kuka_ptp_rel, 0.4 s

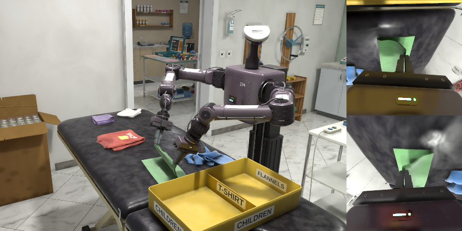R joints 95 55 -103 112 -51 -11 59, 540 -142 943, 42 30 -86, -91 16 -39, 2. L joints 92 45 -98 101 -54 -7 48, 569 100 940, 36 -33 -87, 92 -3 39, 3. Torso joints 721. Base. Camera 1244 1192 1576, -49 -82 -31, -86 51 2

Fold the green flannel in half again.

R: PTP_REL {A1 -5.00, A2 -9.29, A3 -0.98, A4 -19.55, A5 1.39, A6 9.70, A7 -6.11}
R: GRIP(0.0)
L: PTP_REL {A1 -3.10, A2 -13.41, A3 -2.98, A4 -23.13, A5 -0.81, A6 8.96, A7 -5.67}
L: GRIP(0.0)
